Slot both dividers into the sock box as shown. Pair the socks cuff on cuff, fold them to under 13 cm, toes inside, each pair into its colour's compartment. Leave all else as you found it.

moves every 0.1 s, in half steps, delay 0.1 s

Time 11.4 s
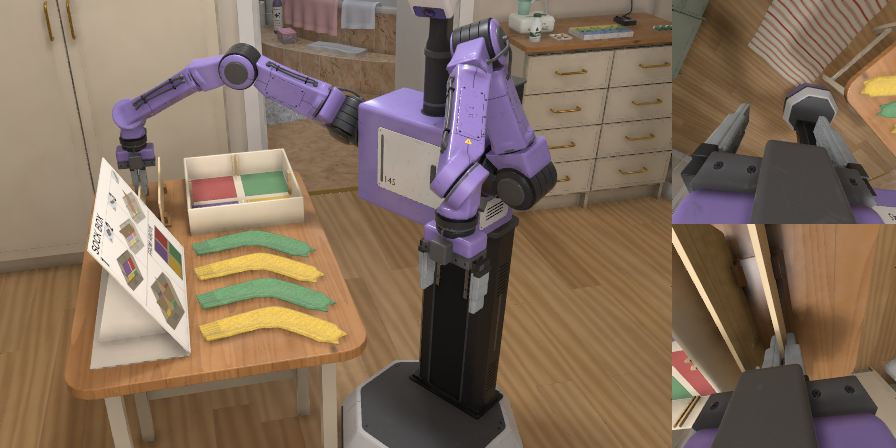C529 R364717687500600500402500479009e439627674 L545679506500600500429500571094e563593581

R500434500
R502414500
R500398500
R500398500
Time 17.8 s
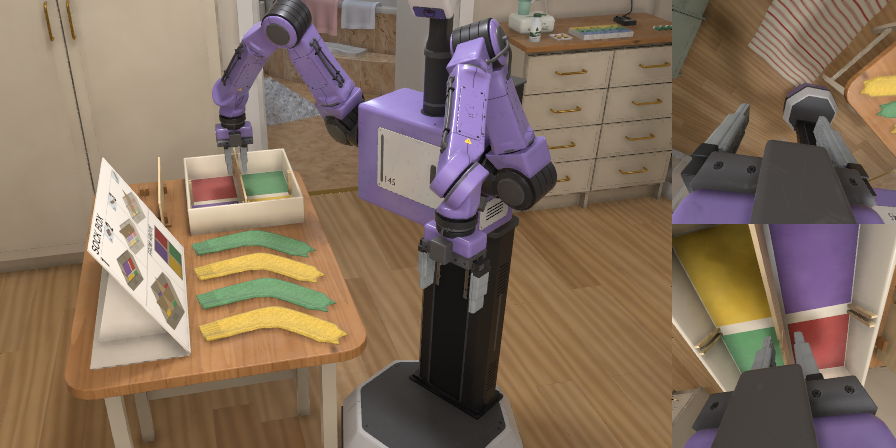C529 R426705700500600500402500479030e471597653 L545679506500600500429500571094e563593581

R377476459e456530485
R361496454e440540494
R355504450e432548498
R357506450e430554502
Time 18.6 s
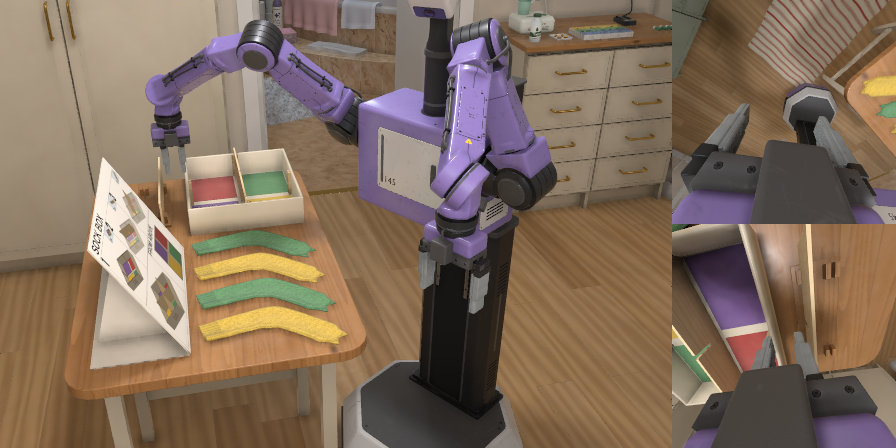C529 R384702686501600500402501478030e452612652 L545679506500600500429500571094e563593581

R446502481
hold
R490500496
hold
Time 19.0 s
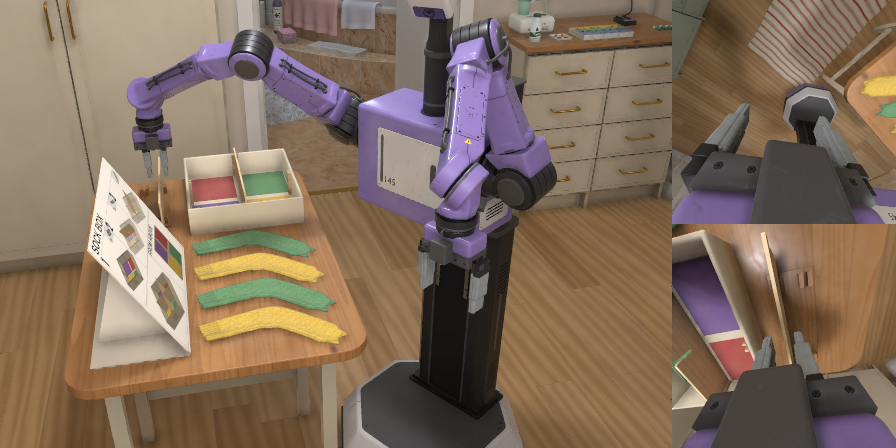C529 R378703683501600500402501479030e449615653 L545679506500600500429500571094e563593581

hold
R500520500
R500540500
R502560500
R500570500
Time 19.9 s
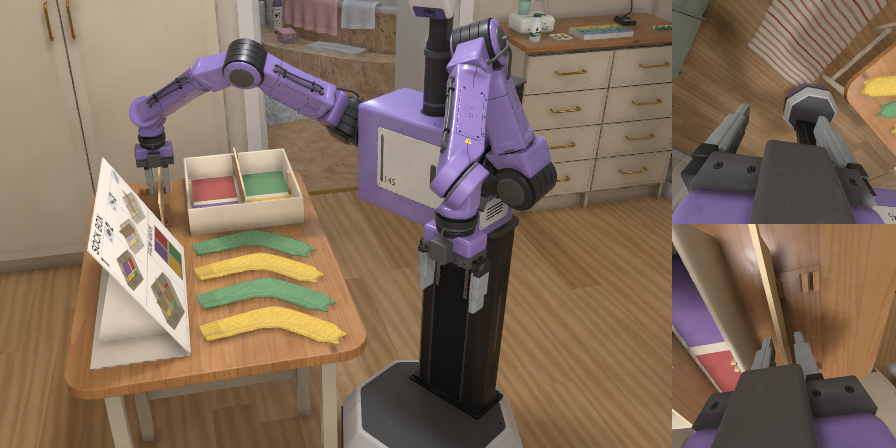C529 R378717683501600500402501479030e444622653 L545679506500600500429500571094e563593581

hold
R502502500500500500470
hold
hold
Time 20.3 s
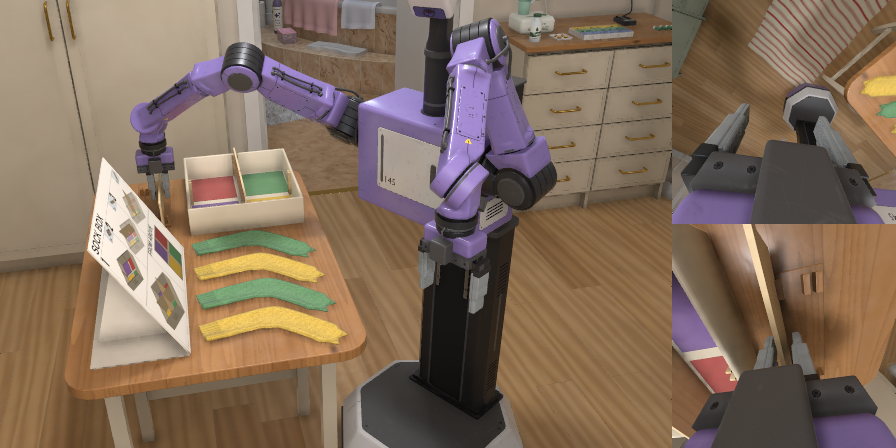C529 R378719683500600500402500479009e444622653 L545679506500600500429500571094e563593581

hold
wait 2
R500484500
R500464500
R500434500
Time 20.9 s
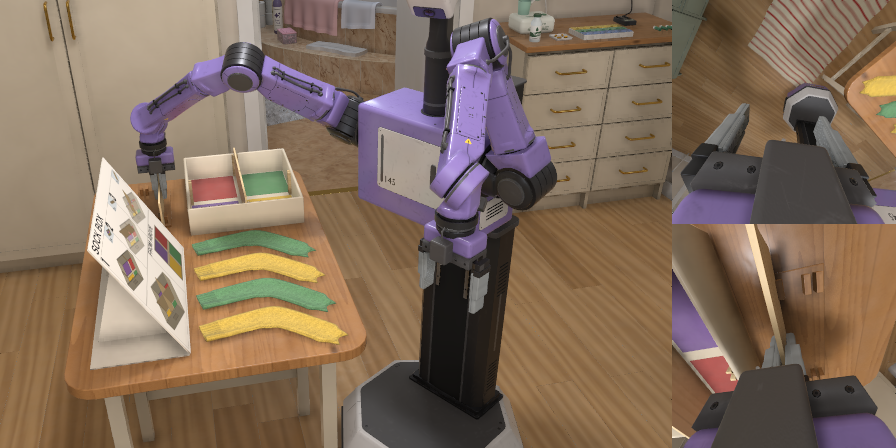C529 R378718683500600500402500479009e444621653 L545679506500600500429500571094e563593581

R500414500
R500400500e530460497
R500398500e530462497
R500412500e526470497
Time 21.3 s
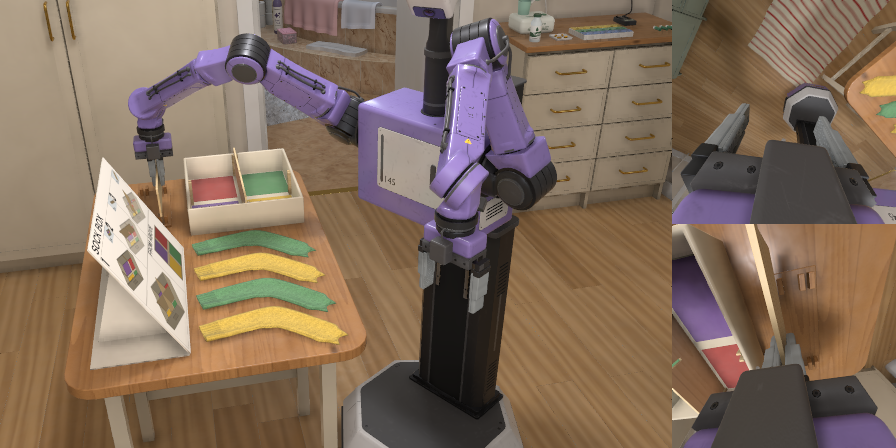C529 R378705683500600500402500479009e449615653 L545679506500600500429500571094e563593581

R502430500500500500500
R500456500
R500476500
hold
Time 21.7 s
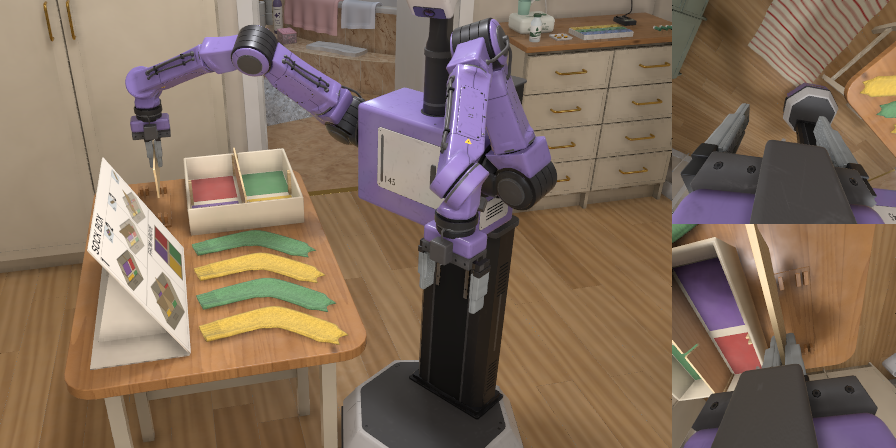C529 R378695683500600500402500479009e451612653 L545679506500600500429500571094e563593581

hold
hold
R508500502500506500500
R516500506500514500500
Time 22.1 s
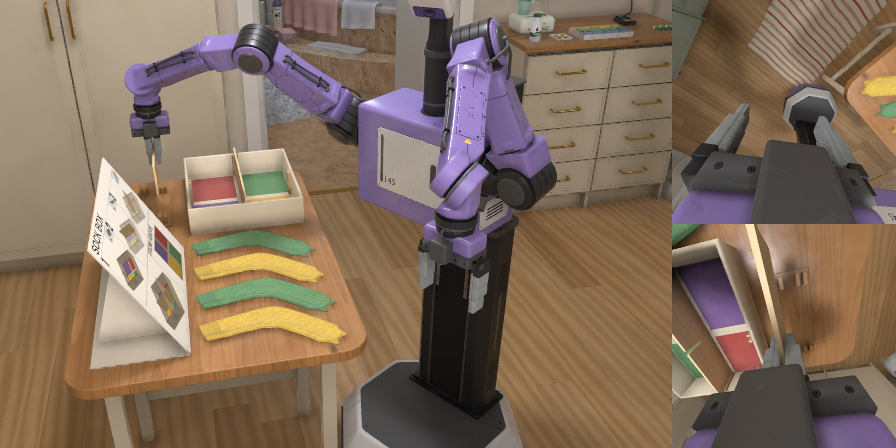C529 R378694683500600500402500479009e451612653 L545679506500600500429500571094e563593581

R526500509500526500500
R536500513500534500500
R542500515500542500500
R546498517500546500500
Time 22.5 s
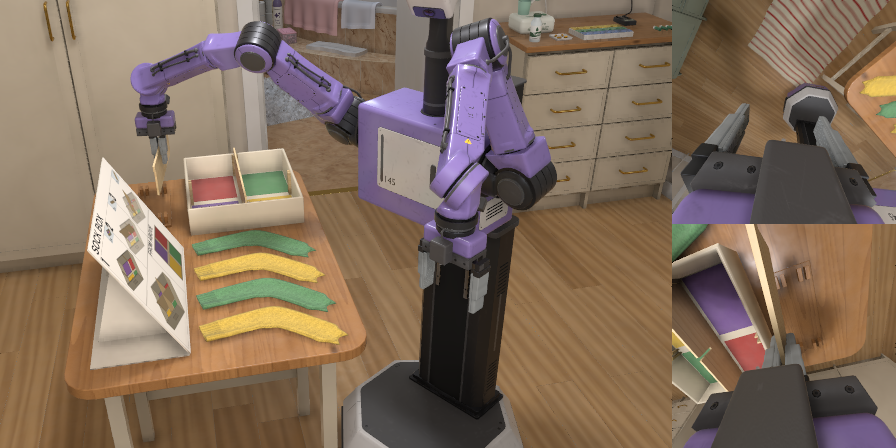C529 R383694685500600500400500495009e454610652 L545679506500600500429500571094e563593581

R548498517500548500500e521488477
R550500517500548500500
R550500517500548500500
R550500517500548498500
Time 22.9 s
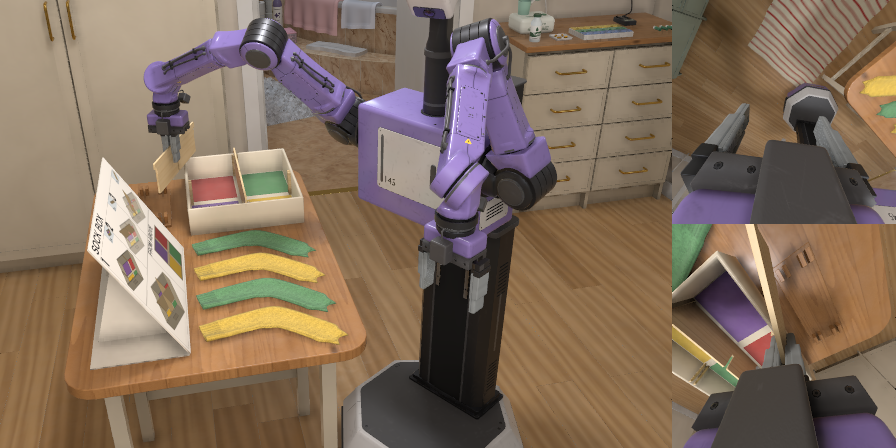C529 R390694688500600500402500522009e458607648 L545679506500600500429500571094e563593581

R550500519500550498500
R550500519500550498500
R548500519502550500500e517494480
R548500517502548500500e517494478
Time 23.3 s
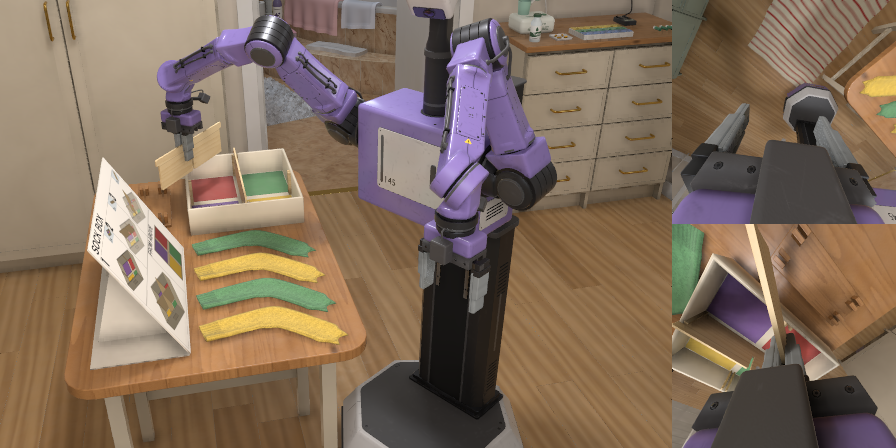C529 R398694691500600500412500547009e461606646 L545679506500600500429500571094e563593581

R550500517500548500500e515496478
R550500517500548500500
R550500517500548500500
R550500517500548498500
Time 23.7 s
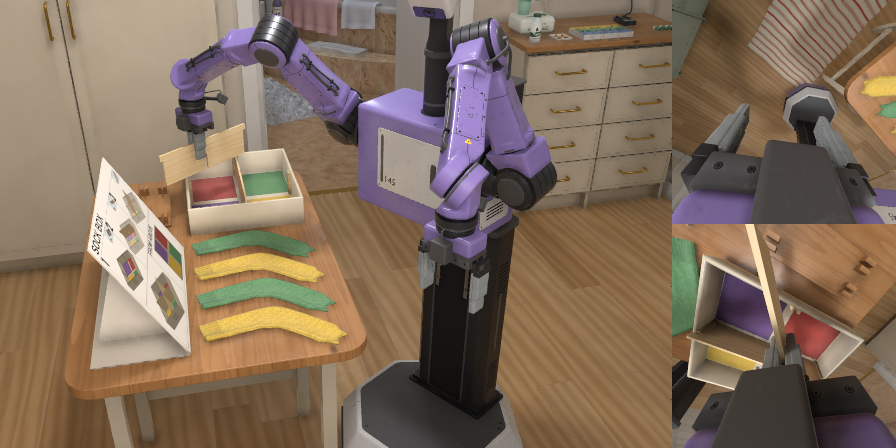C529 R405694693500600500425500567009e463605643 L545679506500600500429500571094e563593581

R548500517500548498500
R548500517500550498500
R548502517500550500500
R550502519500548500500e510500484
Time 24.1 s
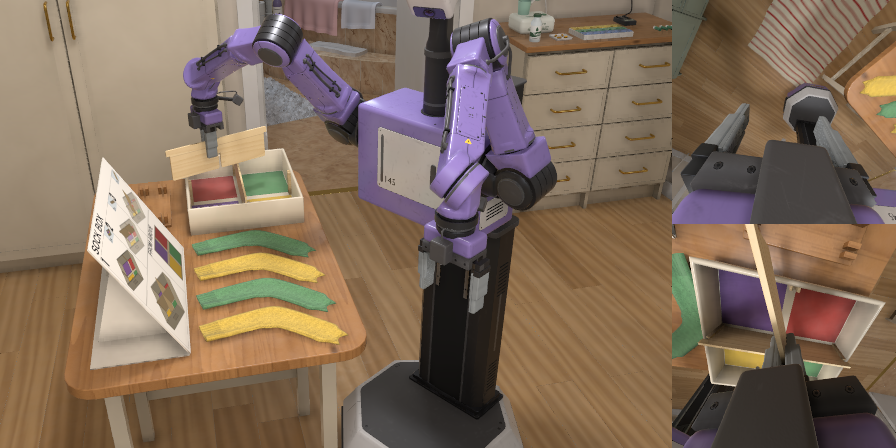C529 R413695696500600500449500586009e466604641 L545679506500600500429500571094e563593581

R548506517500546500500
R546508517500544500500
R538508513500538500500
R528506509500528498500
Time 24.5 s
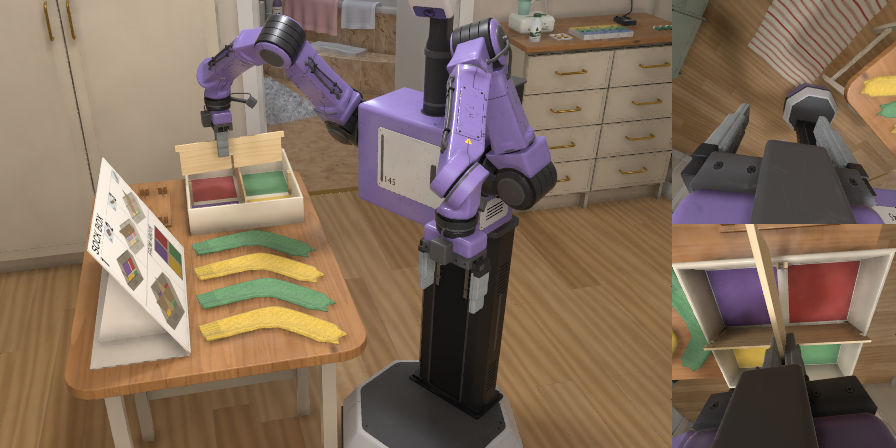C529 R421696699500600500471500596009e467604639 L545679506500600500429500571094e563593581

R518502506500518498500
hold
R504500502
hold
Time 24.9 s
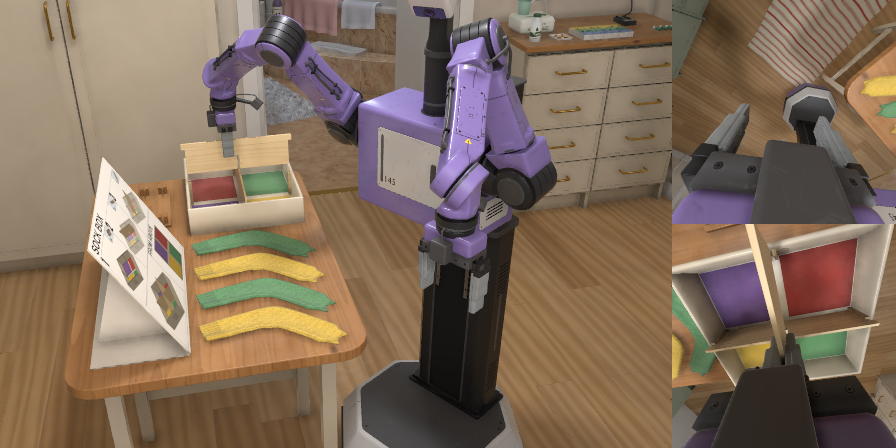C529 R423696700500600500479500598009e467604639 L545679506500600500429500571094e563593581

hold
R498506500
R498512500
R498518500
R498524500
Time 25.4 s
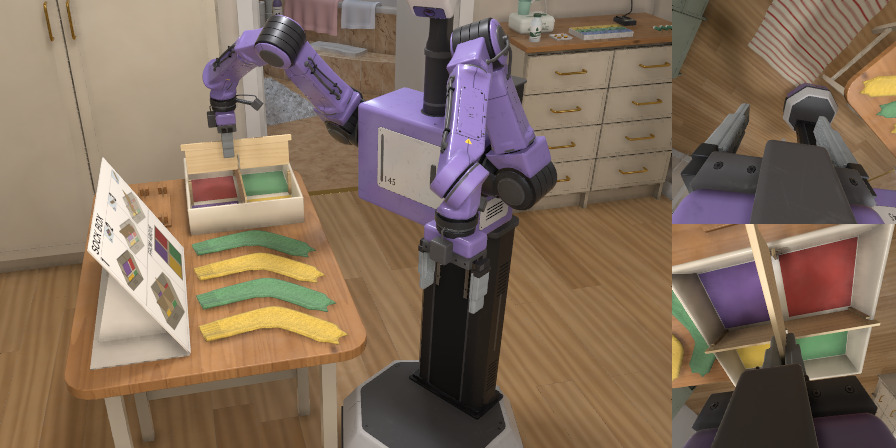C529 R423697700501600500479500598009e466604639 L545679506500600500429500571094e563593581

R500528500
R500532500
R500544500e478516505
R500556500e472520507
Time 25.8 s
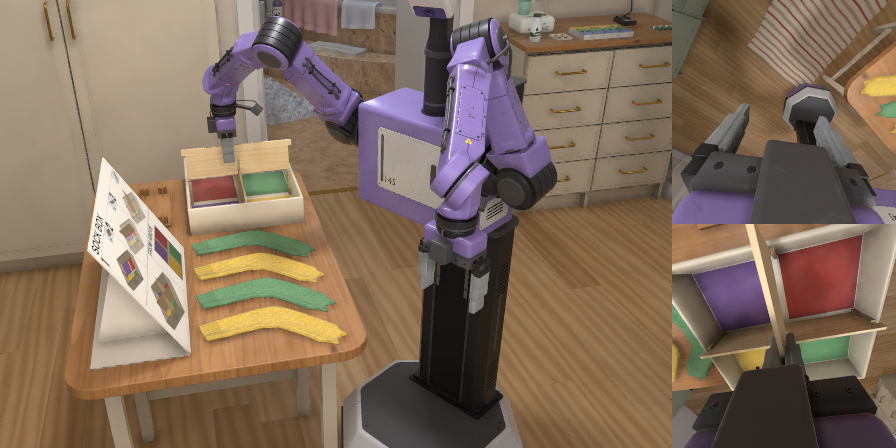C529 R423701700501600500479500598009e464605640 L545679506500600500429500571094e563593581

R500566500e470522509
R500568500500500500500e466522513
R500568500
R500562500
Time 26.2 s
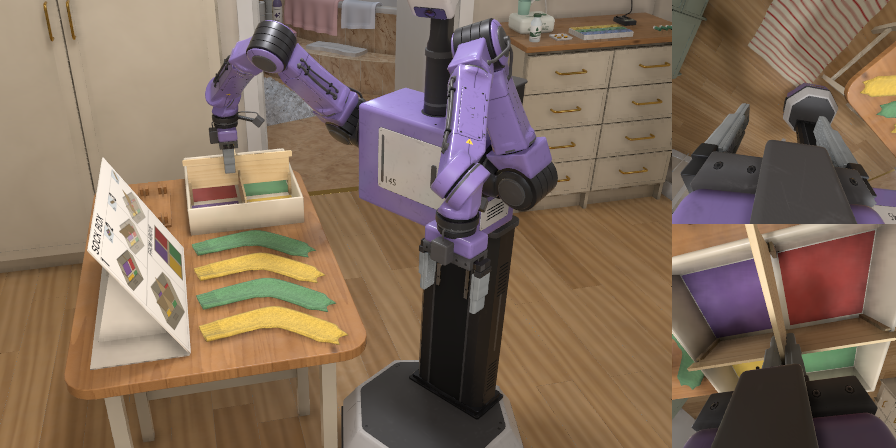C529 R423710700500600500479500598009e459609642 L545679506500600500429500571094e563593581

R498552500
R498540500
R498532500
R498526500
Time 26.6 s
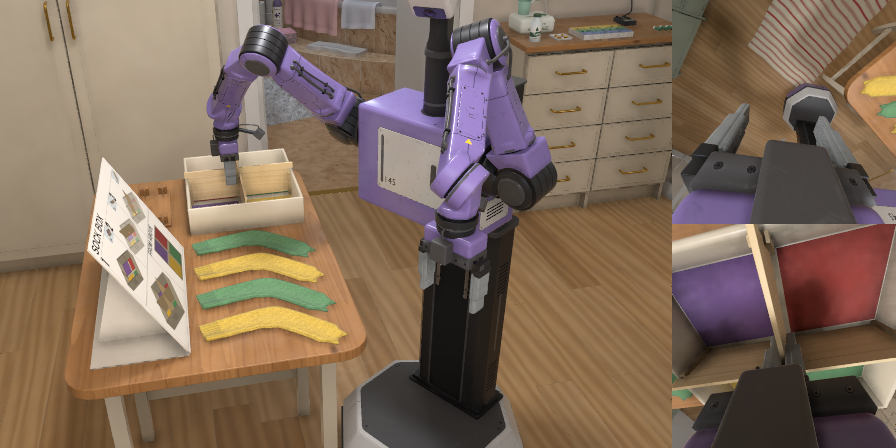C529 R423717700500600500479500598009e456610644 L545679506500600500429500571094e563593581

R498520500
hold
hold
hold
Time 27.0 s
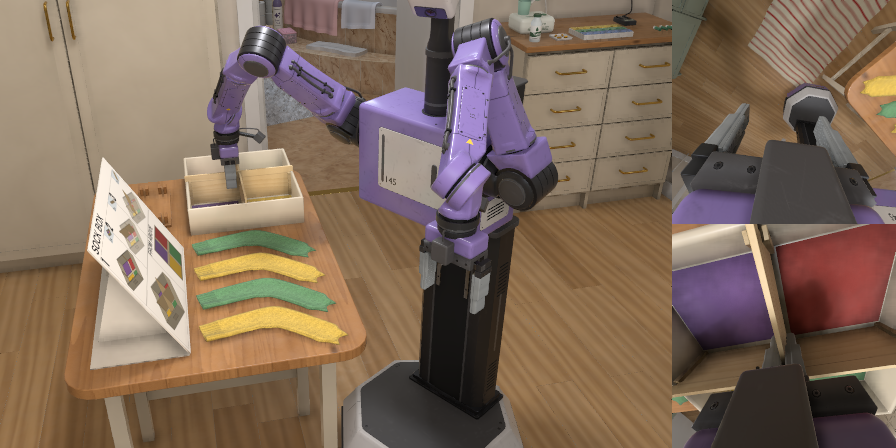C529 R423719700500600500479500598009e455611644 L545679505500600500429500571094e563593581

R498510500500500500521
hold
R498508500
R500496500
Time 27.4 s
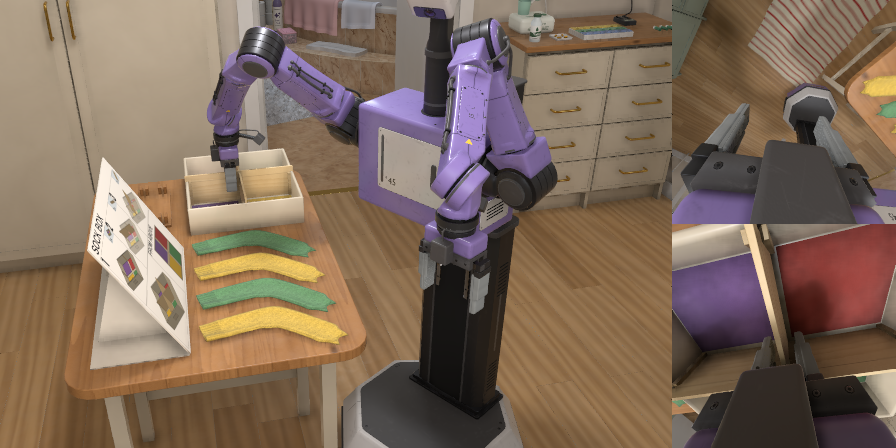C529 R423721700500600500479500598030e455611644 L545679506500600500429500571094e563593581

R502492500
R502488500
R500476500
R498458500e520488485
